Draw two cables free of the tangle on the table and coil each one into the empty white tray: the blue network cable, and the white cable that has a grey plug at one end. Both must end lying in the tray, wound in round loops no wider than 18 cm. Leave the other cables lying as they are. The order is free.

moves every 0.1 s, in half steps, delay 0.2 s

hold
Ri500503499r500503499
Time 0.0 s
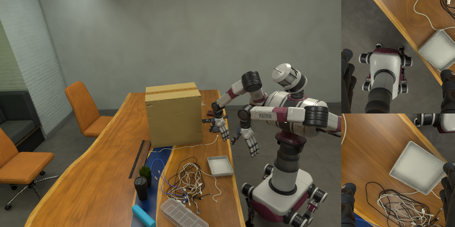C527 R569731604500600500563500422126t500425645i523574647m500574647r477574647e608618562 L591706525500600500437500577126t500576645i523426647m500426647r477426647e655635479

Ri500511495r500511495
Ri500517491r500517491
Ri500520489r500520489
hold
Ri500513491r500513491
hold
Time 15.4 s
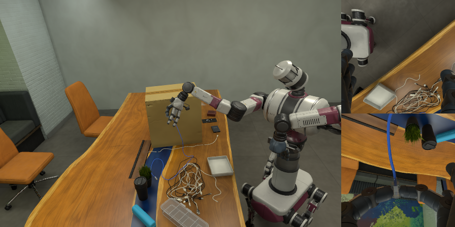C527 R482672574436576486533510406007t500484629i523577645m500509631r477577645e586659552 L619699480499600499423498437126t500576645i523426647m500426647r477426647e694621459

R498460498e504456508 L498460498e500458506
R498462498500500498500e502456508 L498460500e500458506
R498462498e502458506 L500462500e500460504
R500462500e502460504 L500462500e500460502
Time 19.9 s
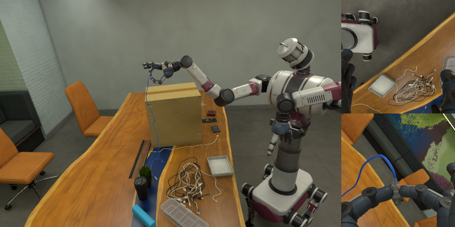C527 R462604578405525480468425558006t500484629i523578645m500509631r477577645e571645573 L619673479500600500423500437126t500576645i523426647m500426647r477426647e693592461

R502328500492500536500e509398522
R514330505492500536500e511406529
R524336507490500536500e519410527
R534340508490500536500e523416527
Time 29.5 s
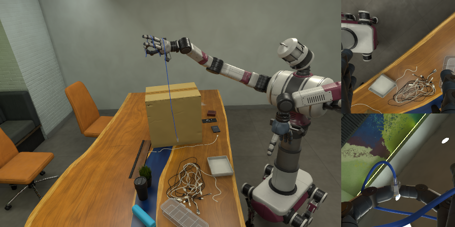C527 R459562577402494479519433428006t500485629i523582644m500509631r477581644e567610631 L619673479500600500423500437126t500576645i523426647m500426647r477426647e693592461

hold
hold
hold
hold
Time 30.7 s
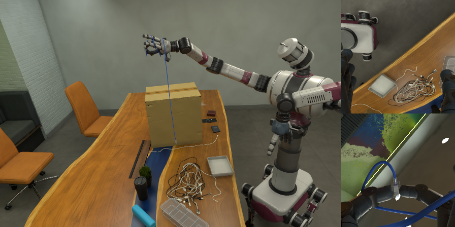C527 R459562577402494479519433428006t500485629i523585642m500509631r477584642e567610631 L619673479500600500423500437126t500576645i523426647m500426647r477426647e693592461

hold
hold
hold
hold
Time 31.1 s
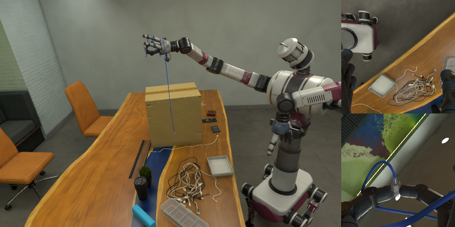C527 R459562577402494479519433428006t500485629i523585642m500509631r477584642e567610631 L619673479500600500423500437126t500576645i523426647m500426647r477426647e693592461

hold
hold
hold
hold
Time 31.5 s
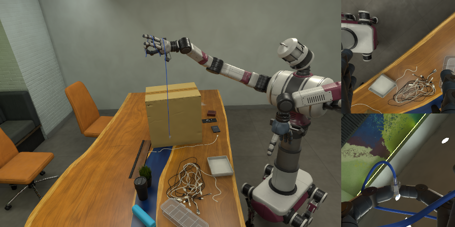C527 R459562577402494479519433428006t500485629i523585642m500509631r477584642e567610631 L619673479500600500423500437126t500576645i523426647m500426647r477426647e693592461

hold
hold
hold
hold
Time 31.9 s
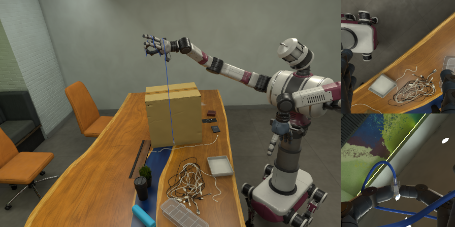C527 R459562577402494479519433428006t500485629i523585642m500509631r477584642e567610631 L619673479500600500423500437126t500576645i523426647m500426647r477426647e693592461

hold
hold
hold
hold
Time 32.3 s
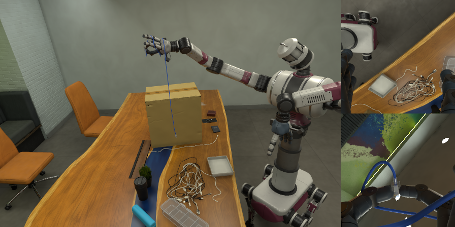C527 R459562577402494479519433428006t500485629i523585642m500509631r477584642e567610631 L619673479500600500423500437126t500576645i523426647m500426647r477426647e693592461

hold
hold
hold
hold
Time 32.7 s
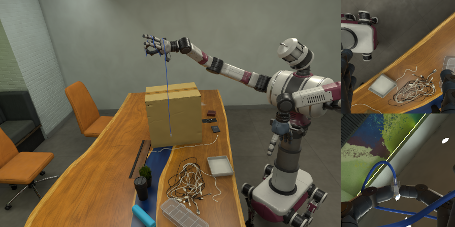C527 R459562577402494479519433428006t500485629i523585642m500509631r477584642e567610631 L619673479500600500423500437126t500576645i523426647m500426647r477426647e693592461

hold
R514520491504498490500
R529546483507494482500
R545572474511492472500i500501499r500502499
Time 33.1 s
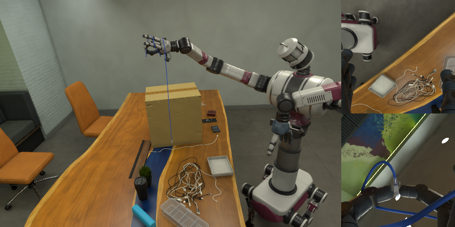C527 R460562577402495479519433428006t500485629i523585642m500509631r477584642e567610631 L619673479500600500423500437126t500576645i523426647m500426647r477426647e693592461

R558592467516490463500i500502499r500503498
R564600463518490459500i500504498r500504498
R564602461516490459500i500504498r500504497
R564602461516490459500i500504497r500505497
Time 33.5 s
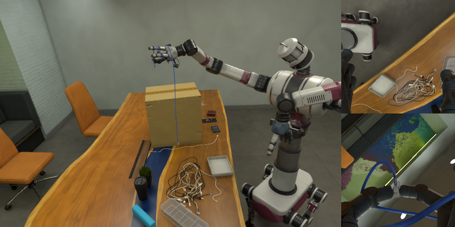C527 R470579571405518474509437423006t500485629i523586641m500509631r477586641e567613636 L619673480500600500423500437126t500576645i523426647m500426647r477426647e693592461

R564604461518490459500i500504498r500504497
R564604461518488457500i500504498r500504497
R564602461516488457500i500503498r500504498
R562602461516490457500i500503497
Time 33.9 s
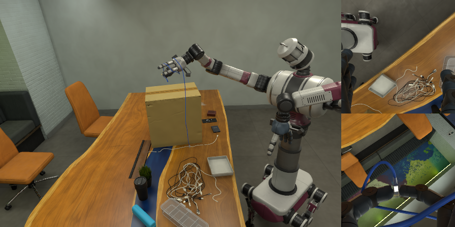C527 R484602562417548471497446416006t500485629i523591638m500509631r477589639e567614638 L619673480500600500423500437126t500576645i523426647m500426647r477426647e693592461

R560600463518490459500i500504497
R550582468514492467500r500503498 L500500500
R535558478509494476500r500504497
R519530489505496486500
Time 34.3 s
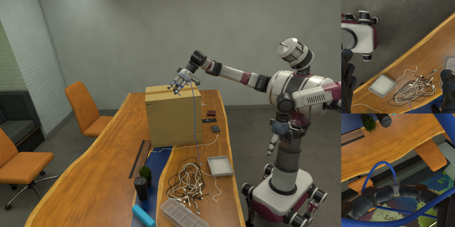C527 R497624554437573473490458410006t500485629i523592638m500509631r477593637e566616635 L619673479500600500423500437126t500576645i523426647m500426647r477426647e693592461

R506510496
hold
hold
hold
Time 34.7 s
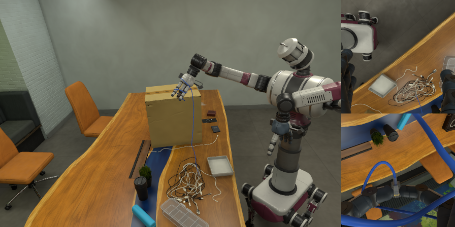C527 R501630552444579474488461409006t500485629i523597634m500509631r477596635e565617633 L619673480500600500423500437126t500576645i523426647m500426647r477426647e693592461

hold
hold
hold
hold
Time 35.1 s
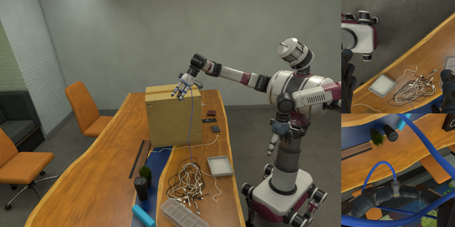C527 R501630552444579474488461409006t500485629i523597634m500509631r477596635e565617633 L619673480500600500423500437126t500576645i523426647m500426647r477426647e693592461

hold
hold
hold
hold
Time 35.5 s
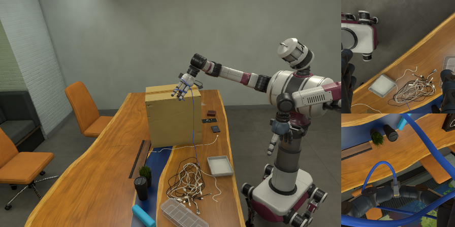C527 R501630552444579474488461409006t500485629i523597634m500509631r477596635e565617633 L619673480500600500423500437126t500576645i523426647m500426647r477426647e693592461

hold
hold
hold
hold
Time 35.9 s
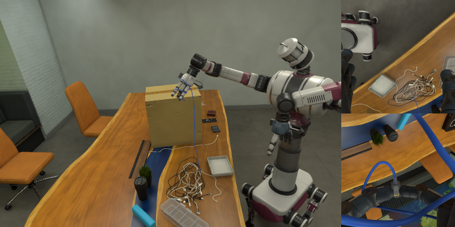C527 R501630552444579474488461409006t500485629i523597634m500509631r477596635e565617633 L619673480500600500423500437126t500576645i523426647m500426647r477426647e693592461

hold
hold
hold
hold
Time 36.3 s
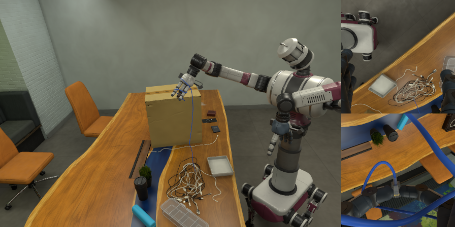C527 R501630552444579474488461409006t500485629i523597634m500509631r477596635e565617633 L619673480500600500423500437126t500576645i523426647m500426647r477426647e693592461

hold
hold
hold
hold
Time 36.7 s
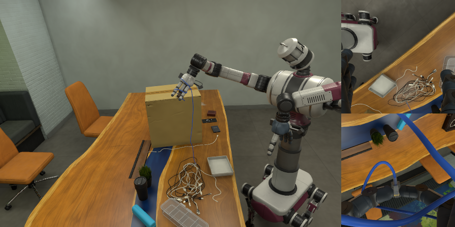C527 R501630552444579474488461409006t500485629i523597634m500509631r477596635e565617633 L619673480500600500423500437126t500576645i523426647m500426647r477426647e693592461

hold
hold
hold
hold
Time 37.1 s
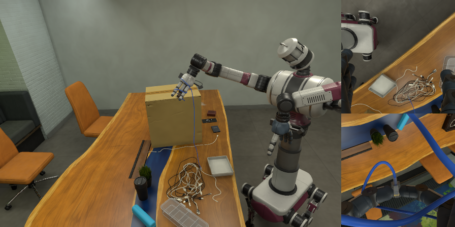C527 R501630552444579474488461409006t500485629i523597634m500509631r477596635e565617633 L619673480500600500423500437126t500576645i523426647m500426647r477426647e693592461

hold
hold
hold
hold
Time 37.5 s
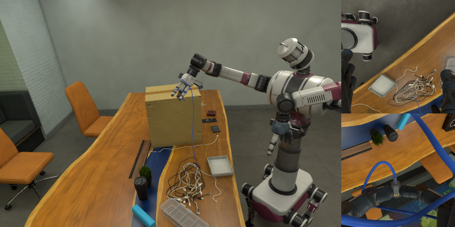C527 R501630552444579474488461409006t500485629i523597634m500509631r477596635e565617633 L619673480500600500423500437126t500576645i523426647m500426647r477426647e693592461

hold
hold
hold
hold
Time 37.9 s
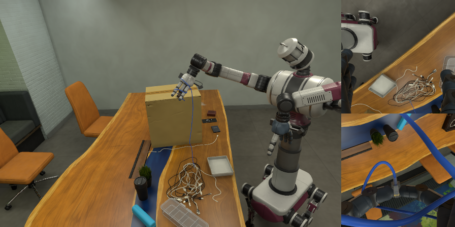C527 R501630552444579474488461409006t500485629i523597634m500509631r477596635e565617633 L619673480500600500423500437126t500576645i523426647m500426647r477426647e693592461

hold
hold
hold
R528508501504480494500
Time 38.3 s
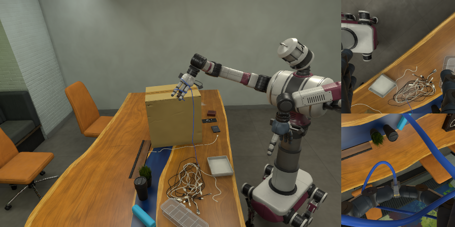C527 R501630552444579474488461409006t500485629i523597634m500509631r477596635e565617633 L619673480500600500423500437126t500576645i523426647m500426647r477426647e693592461

R558516503511458488500e501516526
R590524506517434483500e501520532
R608530507521416477500e501520528
R608528509521406479500
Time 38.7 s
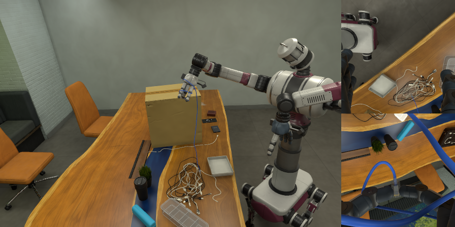C527 R509632552454583468505466406006t500485629i523597634m500509631r477596635e565618635 L619673480500600500423500437126t500576645i523426647m500426647r477426647e693592461

R594524508519402483500
R576516512517400489500
R559510515514398495500
R543506518512398497500
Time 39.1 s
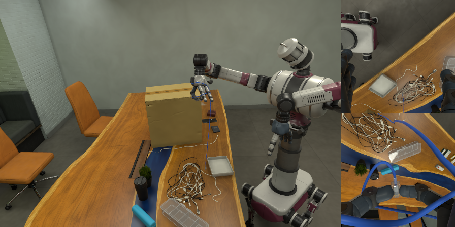C527 R531638554491592462562475425006t500485629i523597634m500509631r477596635e565622640 L619673480500600500423500437126t500576645i523426647m500426647r477426647e693592461

R531504519512400497500
R521504523510400500500e503468472
R513504525508400504500e513446481
R507502530506400506500e519440483
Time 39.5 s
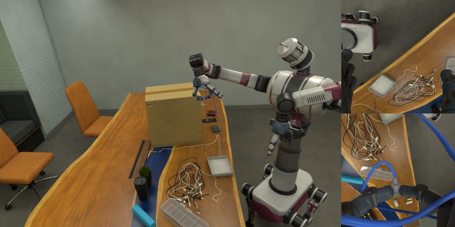C527 R541639558517595474596478485006t500485629i523597634m500509631r477596635e564622636 L619673480500600500423500437126t500576645i523426647m500426647r477426647e693592461

R503504532506400508500e521444485
R496504534506400510500e523446487
R492504536504400508500e525444489
R490502536506400506500e529444485
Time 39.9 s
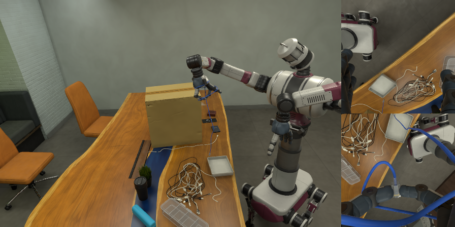C527 R542640565525597494582482554006t500485629i523597634m500509631r477596635e567610632 L619673480500600500423500437126t500576645i523426647m500426647r477426647e693592461

R486500533506400504500e531444481
R483498531508400500500e533444478
R479494529508400498500e533448476
R475494525508398498500e527460481
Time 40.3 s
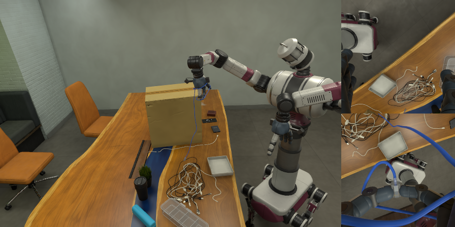C527 R539641573518597514525482595006t500485629i523597634m500509631r477596635e573598629 L619673480500600500423500437126t500576645i523426647m500426647r477426647e693592461

R473494521510398498500e518476491
R473496515510400500500e508490504
R473498511510400502500e503500520
R472498505508400504500e503504530
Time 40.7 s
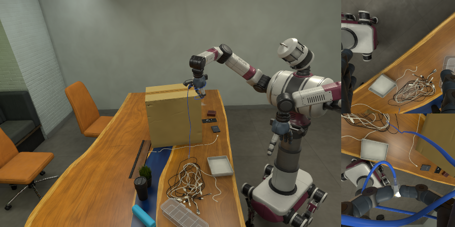C527 R535639578505596528462476590006t500485629i523597634m500509631r477596635e578590625 L619673480500600500423500437126t500576645i523426647m500426647r477426647e693592461

R468496497506400508500
R463494482506400510500
R455492470506402510500
R446486455505402516500
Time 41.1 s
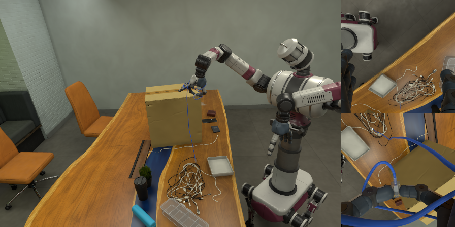C527 R527639578477594527410469531006t500485629i523597634m500509631r477596635e579591631 L619673480500600500423500437126t500576645i523426647m500426647r477426647e693592461

R435478441501404522500
R425470424499406530500
R420466416494410534500
R429468425493426530500
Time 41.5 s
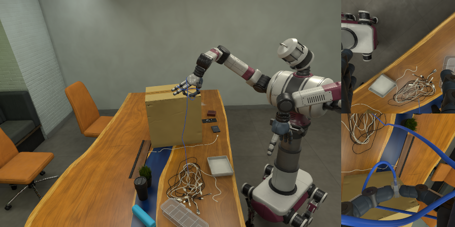C527 R513635567453588504417457464006t500485629i523597634m500509631r477596635e578594635 L619673480500600500423500437126t500576645i523426647m500426647r477426647e693592461

R445474443495448524500
R469486469495472514500
hold
hold
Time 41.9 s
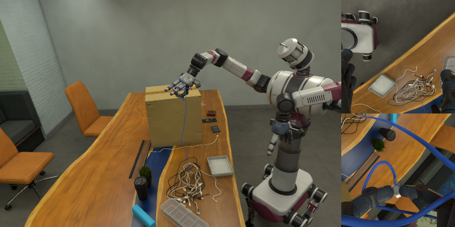C527 R500629553442577476452443433006t500485629i523597634m500509631r477596635e574598634 L619673480500600500423500437126t500576645i523426647m500426647r477426647e693592461

hold
hold
hold
hold
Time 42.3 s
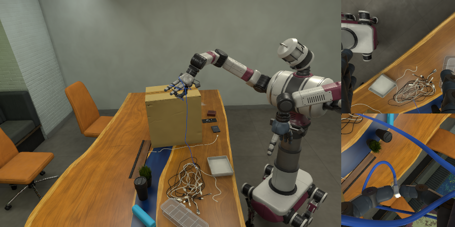C527 R499628552441577474454442433006t500485629i523597634m500509631r477596635e574599634 L619673480500600500423500437126t500576645i523426647m500426647r477426647e693592461

hold
hold
hold
hold
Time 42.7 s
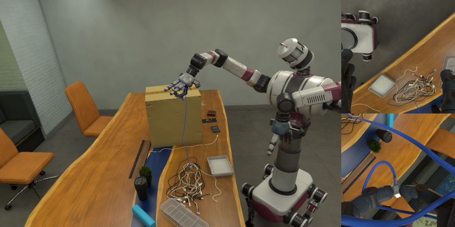C527 R499628552441577474454442433006t500485629i523597634m500509631r477596635e574599634 L619673480500600500423500437126t500576645i523426647m500426647r477426647e693592461

hold
hold
hold
hold
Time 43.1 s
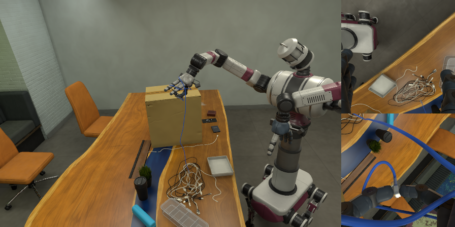C527 R499628552441577474454442433006t500485629i523597634m500509631r477596635e574599634 L619673480500600500423500437126t500576645i523426647m500426647r477426647e693592461

hold
hold
hold
hold
